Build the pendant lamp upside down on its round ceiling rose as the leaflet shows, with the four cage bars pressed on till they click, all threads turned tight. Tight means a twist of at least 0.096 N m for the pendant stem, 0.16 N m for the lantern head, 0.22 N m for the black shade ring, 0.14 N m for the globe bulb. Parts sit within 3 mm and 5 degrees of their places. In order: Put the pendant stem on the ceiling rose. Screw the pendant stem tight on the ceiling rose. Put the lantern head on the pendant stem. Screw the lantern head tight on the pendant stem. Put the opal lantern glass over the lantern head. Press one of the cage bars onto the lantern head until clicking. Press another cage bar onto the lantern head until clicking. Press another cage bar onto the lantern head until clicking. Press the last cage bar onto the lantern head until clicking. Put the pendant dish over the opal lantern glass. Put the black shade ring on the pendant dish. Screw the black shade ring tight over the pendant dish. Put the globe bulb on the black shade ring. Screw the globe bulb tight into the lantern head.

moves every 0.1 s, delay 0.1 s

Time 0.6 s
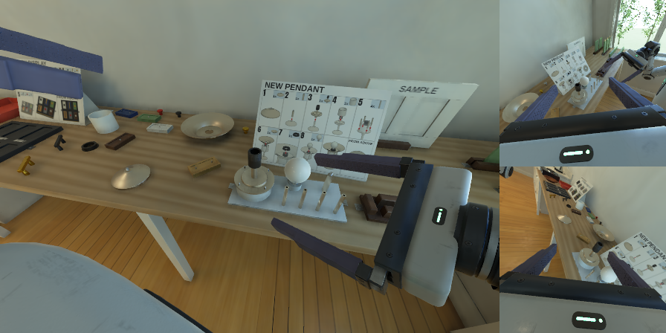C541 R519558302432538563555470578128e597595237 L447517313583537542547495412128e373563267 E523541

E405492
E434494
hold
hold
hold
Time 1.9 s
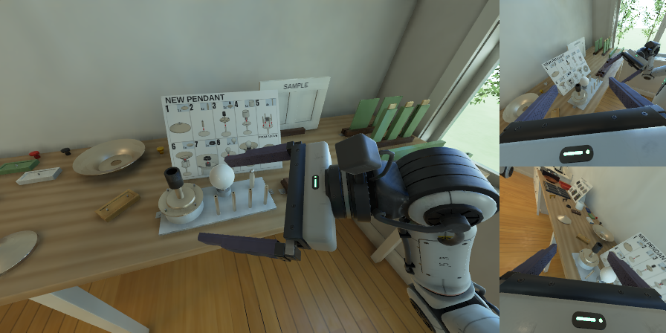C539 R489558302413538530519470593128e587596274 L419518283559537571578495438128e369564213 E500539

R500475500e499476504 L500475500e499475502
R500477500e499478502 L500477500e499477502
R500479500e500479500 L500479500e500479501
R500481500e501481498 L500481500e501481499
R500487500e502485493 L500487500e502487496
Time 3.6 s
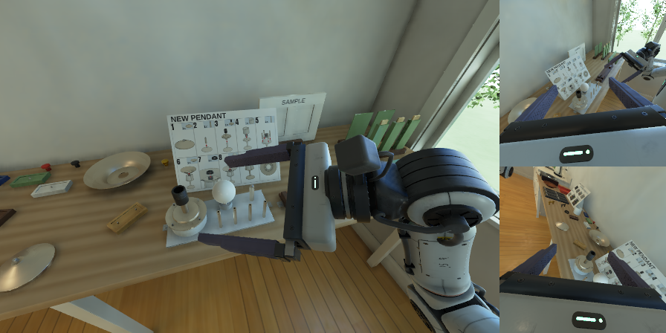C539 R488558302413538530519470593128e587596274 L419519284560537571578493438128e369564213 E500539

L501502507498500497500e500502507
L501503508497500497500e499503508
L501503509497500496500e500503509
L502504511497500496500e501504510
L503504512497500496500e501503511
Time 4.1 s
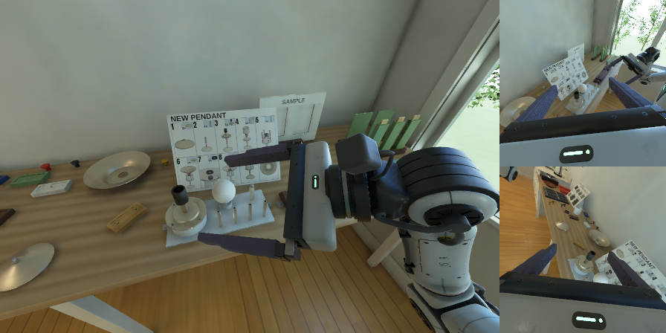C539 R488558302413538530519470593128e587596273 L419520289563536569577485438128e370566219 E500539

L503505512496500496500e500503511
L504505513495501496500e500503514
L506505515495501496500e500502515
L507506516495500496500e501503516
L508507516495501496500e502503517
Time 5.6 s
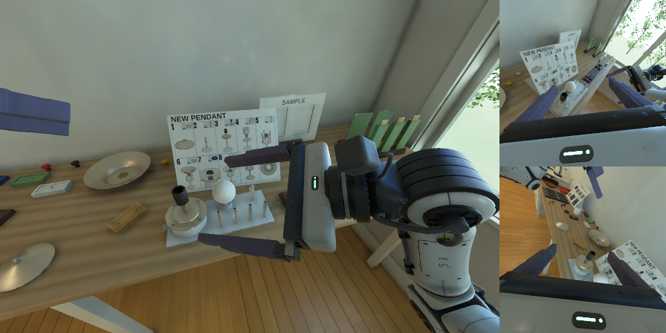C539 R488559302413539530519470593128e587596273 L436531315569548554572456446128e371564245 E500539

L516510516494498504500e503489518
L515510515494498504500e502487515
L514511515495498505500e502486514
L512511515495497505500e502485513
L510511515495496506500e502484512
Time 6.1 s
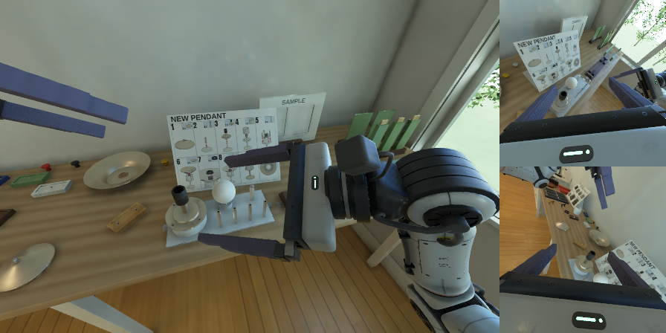C539 R488559302413538530519470593128e587596273 L444537324564559549577456453128e373557255 E500539

L508511514496495507500e502483511
L506512513497494507500e503482510
L503512513497494507500e501481506
L500511513497494507500e501479505
L497510512497493507500e502482506
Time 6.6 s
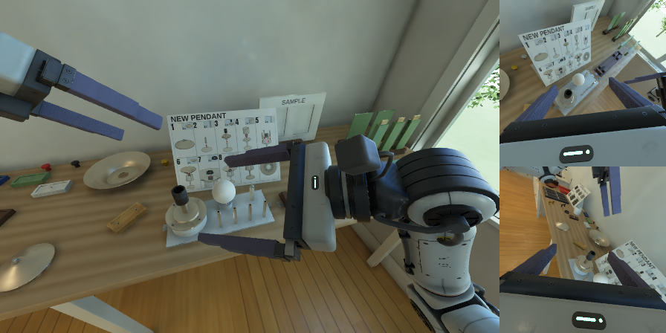C539 R488559302413538530519470593128e587596273 L448543331550571549586464464128e374547261 E500539

L496509512498493508500e501483505
Re501499499 L493509512499493508500e501481503
L490508511499493507500e501482500
L488508510499492507500e501484500
L487506510500492507500e502482500
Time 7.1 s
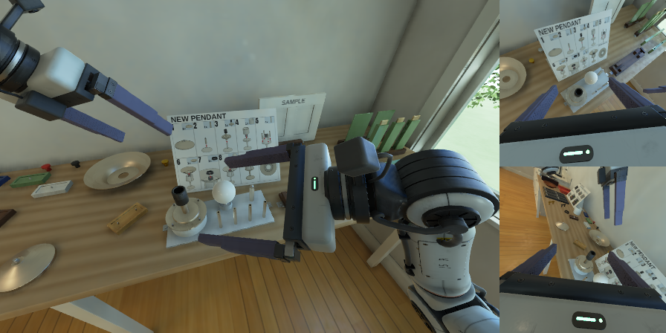C539 R488559302413539530519470593128e587596273 L445549338533579551594475478128e375537263 E500539

L486505509500492507500e501484499
L484504509500492506500e501485498
L484504508500493506500e501487498
L484503507501493506500e501487497
L484502506501493505500e501488497
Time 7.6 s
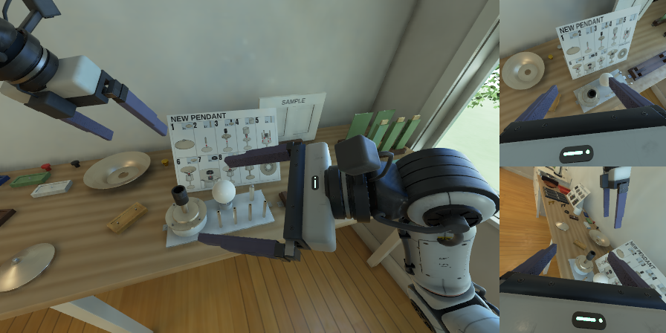C539 R488558302413538530519470593128e587596273 L436552343513583555599489494128e376527262 E500539

L485501505501493504500e501489497
L485501504500494504500e501489497
L486500504500495504500e500492497
L488500504501496504500e500493497
L490500503501496503500e500494497
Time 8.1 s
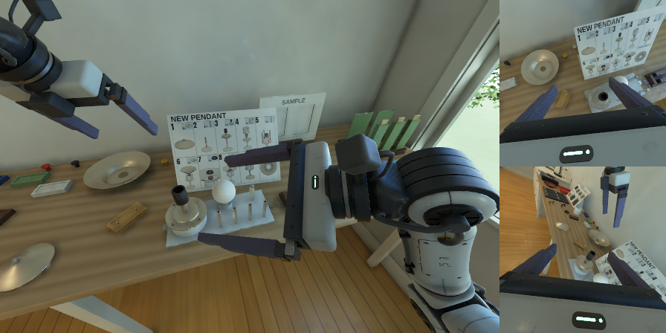C539 R488558302413538530519470593128e587596274 L429552346501583556600496504128e376523261 E500539

L491499502501496502500e500496498
L493500501500497502500e500495498
L495500500
L498500500
hold
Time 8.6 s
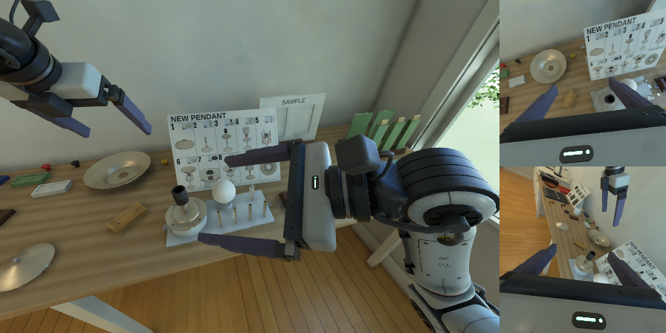C539 R488558302413538530519470593128e587596273 L424552347494582557600500510128e376520260 E500539

hold
R522499512492508497500 L500500500
R543499523485517493500
R552498527483520493500
R552498526483521493500
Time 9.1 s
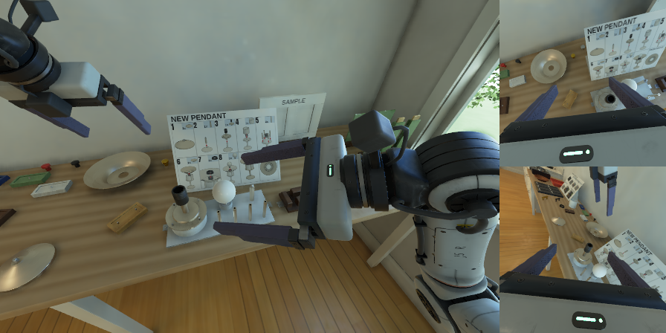C539 R500558309421548537533482593128e593589278 L424552347494582557600500510128e376520260 E500539

R552498526484522493500e531464510
R552497526485524494500e543455503
R552497526487525495500e544453496
R552497526488524495500e537456492
R552496526489525495500e532457490
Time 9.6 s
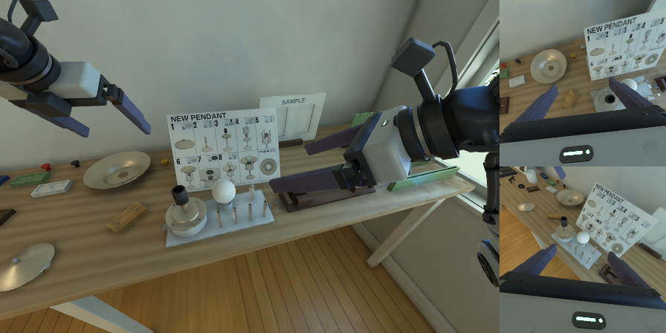C539 R526557322444566549566500575128e609571279 L424552347494582557600500510128e376520260 E500539

R553496525491526496500e525461489
R553496525492526496500e521467489
R553496525493526496500e517469490
R553495525495527497500e510473493
R553495524496528497500e508477494
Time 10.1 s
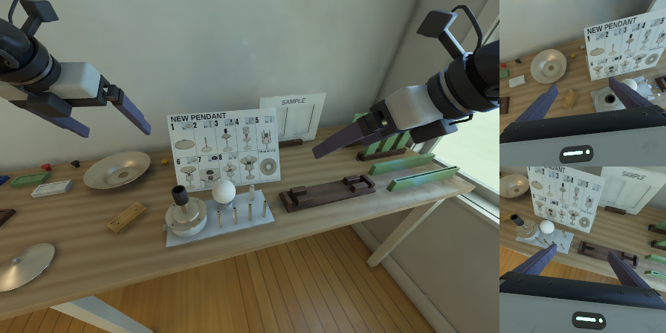C539 R555555336475579556593504536128e623550273 L424552347494582557600500510128e376520260 E500539

R553495524498527497500e505480496
R549495522499525497500e504481497
R530496514500516498500e501487499
hold
R500500500
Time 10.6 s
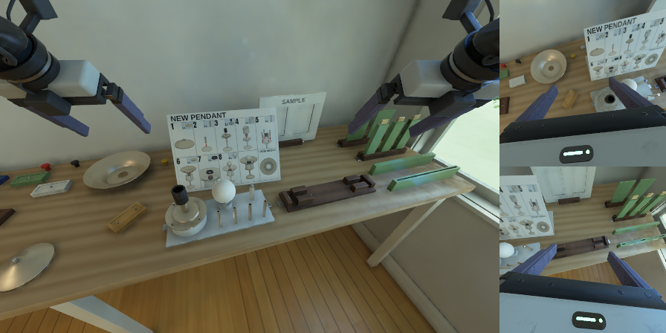C539 R580552347504582557600501491128e625540271 L424552347494582557600500510128e376520260 E500539

hold
hold
hold
B502500496
B506500485
L500500501 B513500469
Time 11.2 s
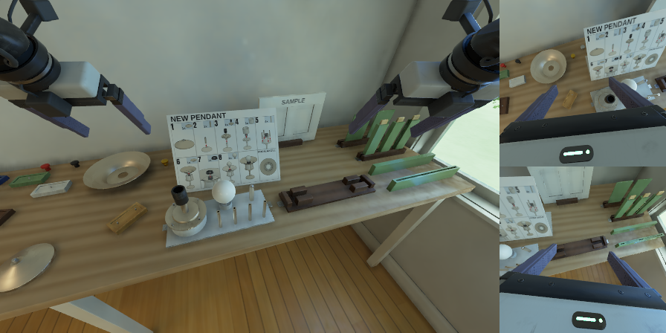C539 R580552347505582557600500490128e626540271 L424552347495582557600500510128e377520262 E500539

R502501501 L502500502 B519499454
B524499442
R502501500 B527498435
B528498432
B527498433
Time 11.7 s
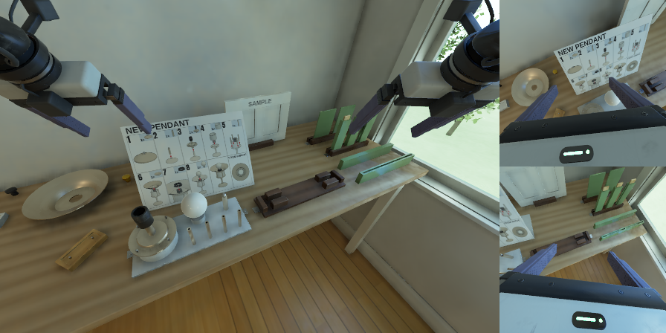C539 R581552347505582557600500491128e626540271 L425552347495582557600500510128e376520260 E500539

L501500500 B525499439
B521499449
B515499461
L499500499 B509500476
R499499499 L498499498501500500500
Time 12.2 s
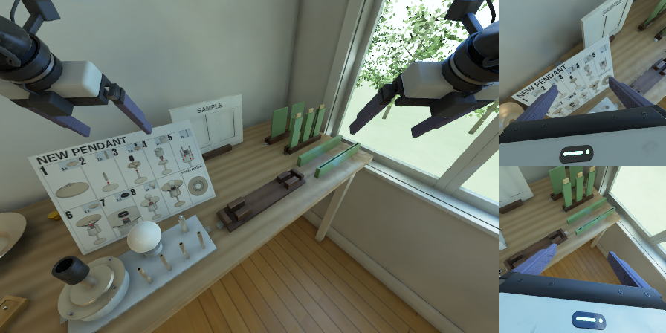C539 R581552347505582557600500491128e625540270 L425552347494582556600500510128e376520260 E500539

R497499500
hold
hold
hold
hold
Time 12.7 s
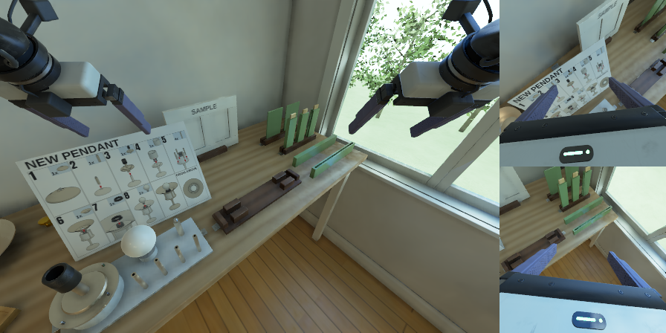C539 R580552347505582557600500491128e625540271 L424552347494582557600500510128e376520260 E500539

hold
L509519493493504502460
L519538486486509504460
L522546484483511504460
L522545483483511503500
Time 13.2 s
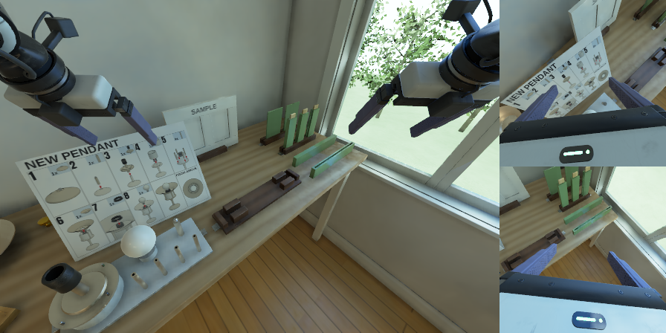C539 R580552347505582557600500491128e625540271 L428560344495587549600504503128e377521263 E500539

L522544482483511503500
L522543482483511502460e513503519
L522543483483512501460
L521542483484512500460
L520542484485511500460
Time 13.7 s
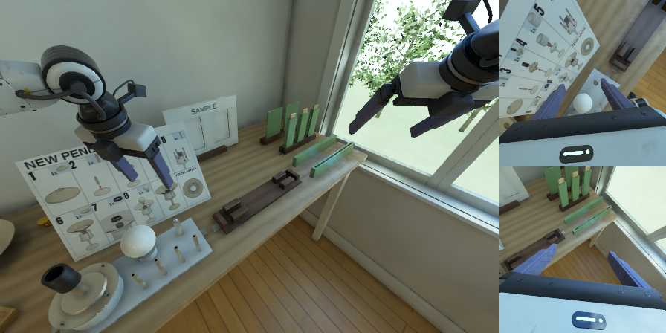C539 R580552347505582557600500491128e625540271 L440584335498598519598506480088e384523273 E500539

L517540486486510499460
L511537491491506499478
L505532496
L502518499
L501505500
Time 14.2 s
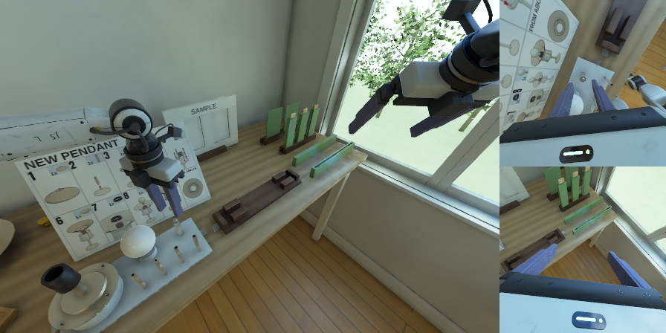C539 R580552347505582557600500491128e625540271 L448605328500600499594500466045e390531281 E500539

L500500500
hold
L500500500500501500500
L500500500
hold
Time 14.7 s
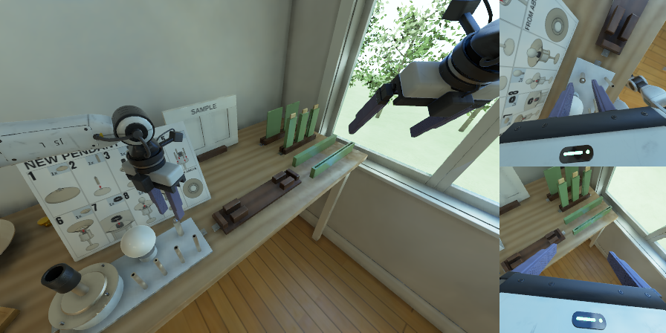C539 R580552347505582557600500491128e625540271 L448607328500600500594500465045e390532281 E500539

hold
L500512501
L500524501
L500529501501499500500
L500528500e500508501
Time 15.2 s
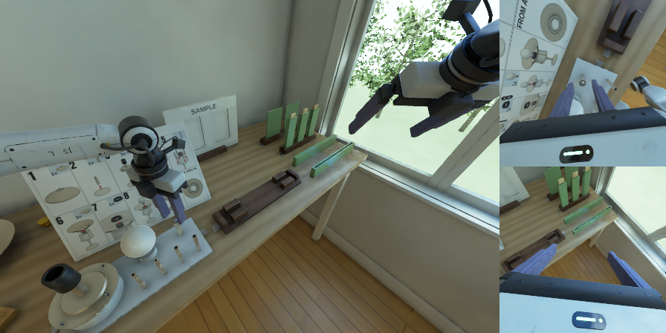C539 R580552347505582557600500491128e625540271 L448614329500600500594500465045e390534282 E500539

L500527499500500500500
L500525500
L499522500
L499515501
L500507500
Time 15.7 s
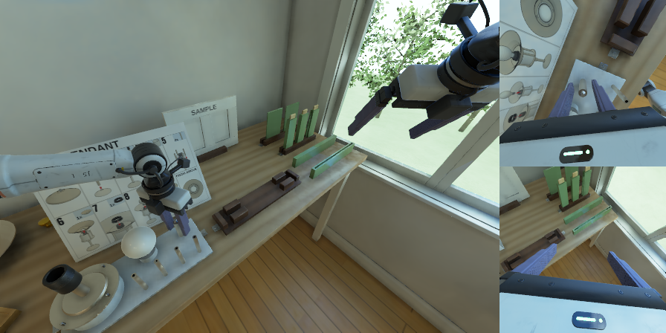C539 R580553347505582557600500491128e625541271 L448628329500600500594500466045e391540283 E500539

hold
hold
L500500500500500500460
L500500500500500500460
L500500500500500500460
L500500500500500500460
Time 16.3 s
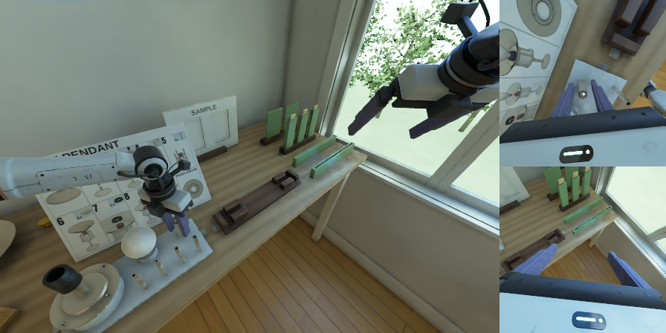C539 R580553347505582557600500491128e625541271 L448629329500600500594500466031e391541283 E500539

L500500500500500500480
hold
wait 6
L500488500
L500475500
L498461501
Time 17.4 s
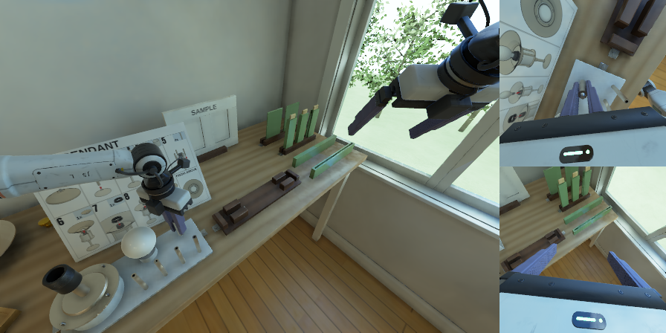C539 R580553347505582557600500491128e625541271 L448625329500600500594500466017e391541283 E500539

L496452501500499500500
L491448503500497500500
L485449504499495500500e495477491
L482449505499495500500
L482448505500495501500
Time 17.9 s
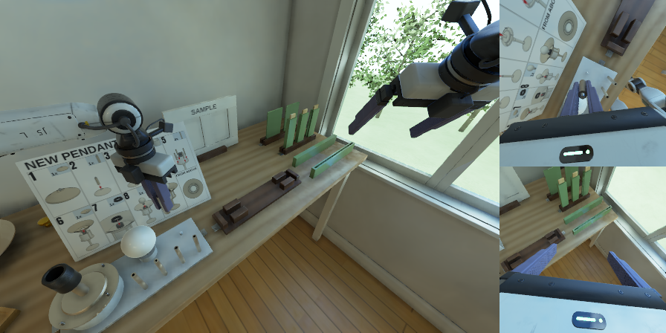C539 R580552347505582557600500491128e625540271 L442595331500600500596500472017e387527278 E500539

L482448504500495501500
L482449505500495500500
L482449505499495500500
L482449505499495500500
L483449505500495501500e507477497
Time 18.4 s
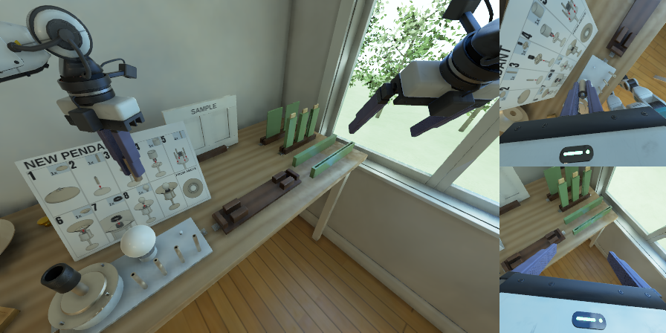C539 R580552347505582557600500491128e625540271 L433570333501600500598499480017e387520275 E500539

L484452505500495501500e509472496
L490470503e506480496
hold
hold
L500500501
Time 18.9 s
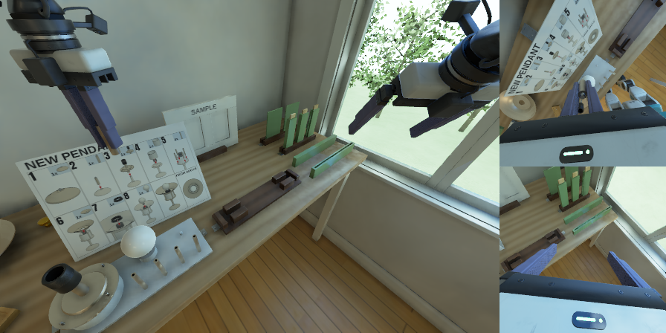C539 R580552347505582557600500491128e625540271 L427554334500600500599500485017e390510274 E500539

hold
hold
hold
B497500495
B491500487
B485500477
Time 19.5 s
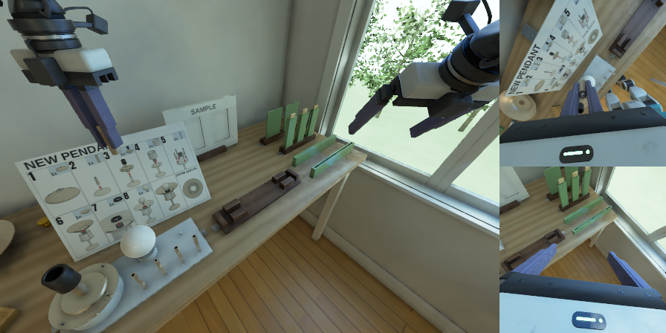C539 R580552347505582557600500491128e626540269 L427554334500600500599500485017e391510273 E500539

R501499498 B480501468
L501499499 B475501459
R501500499 B469501452
B464501444
L501499499501500500500 B461502438
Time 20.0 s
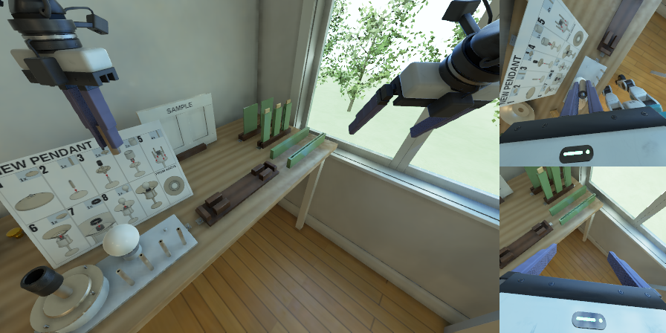C539 R580552347505582557600500491128e627540265 L427554334500600499599500485017e392510274 E500539

B458503432
R500500500 L500500500 B455504428
B452504424
B450503421
R500499499 B450503420
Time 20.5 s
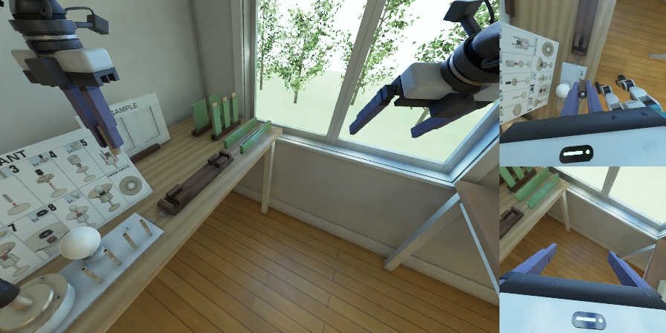C539 R581552347505582557600500491128e626540271 L428554334500600500599500485017e390510274 E500539

B450504420
B451504421
L499500500 B452504423
B454503426
B456503430
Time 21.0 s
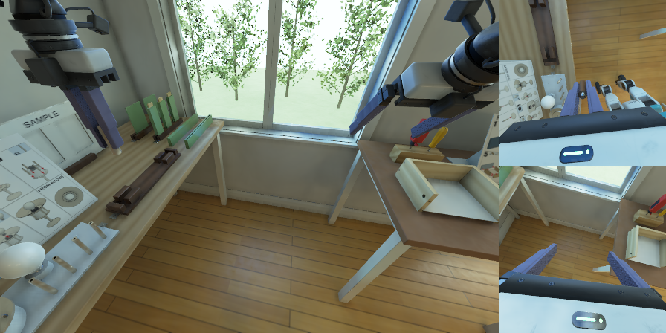C539 R581552347505582557600501491128e626540271 L428554335500600500599500485017e390510274 E500539

B460502435
B464502442
B468502449
R499501501 B472501456
L499500500 B478500465
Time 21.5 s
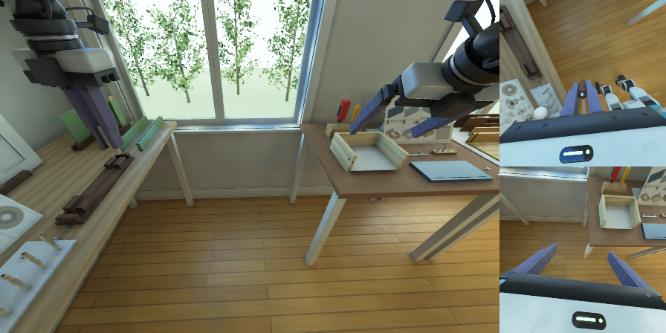C539 R581552347505582557600501491128e625540271 L428554335500600500599500485017e390510274 E500539

R499500501 L499500500 B484500474
B490500483
R498500502 L498501501 B495500492
B496500502
B492500513
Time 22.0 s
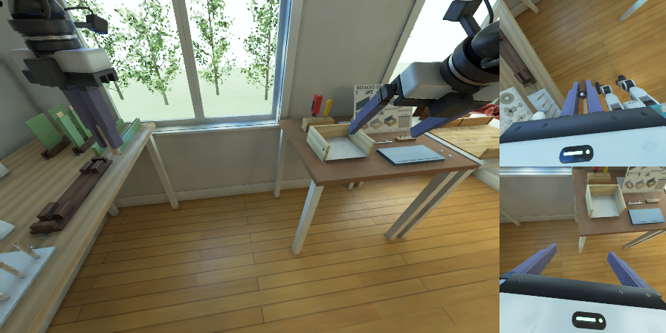C539 R580552347505582557600501491128e625540271 L427554334500600500599500485017e390510274 E500539

B484500524
R499499498 L499499497500499500500 B477499534
B470499543
R499500500 L499499499 B464499551
B459498559
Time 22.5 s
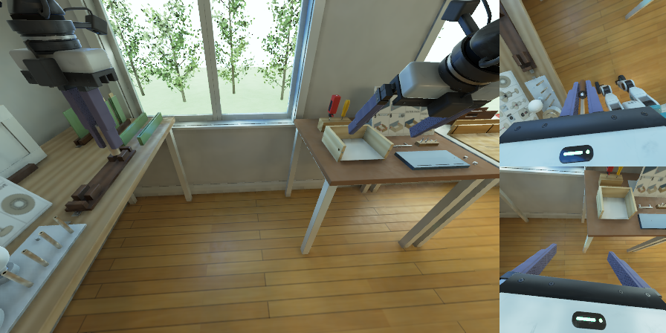C539 R580552347505582557600500491128e625540271 L427554334500600500599500486017e390510273 E500539

R499499499 B455497566
L500499498 B452497571
R500499499 B450496575
B448496578
R500500500 L500499500 B447496579
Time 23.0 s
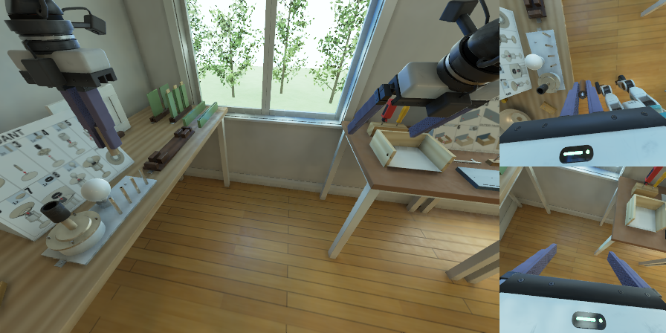C539 R580552348505582557600500491128e625540272 L427554334500600500599500486017e390511273 E500539

B447496578
B449496575
B451497572
B454497568
B458498562
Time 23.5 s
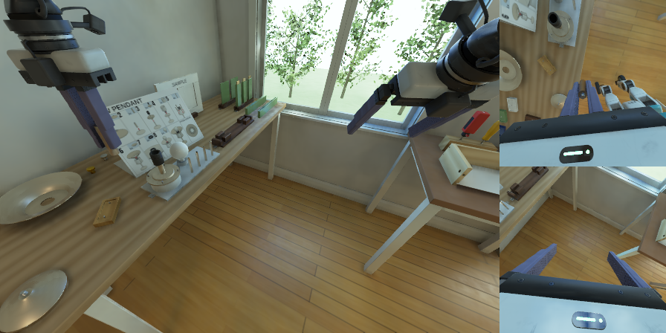C539 R580552348505582557600500490128e625540272 L427554334500600500599500486017e390511273 E500539

R501500500 B464498555
L502500501 B469499546
B475499537
R501501500 B482499527
B489500517
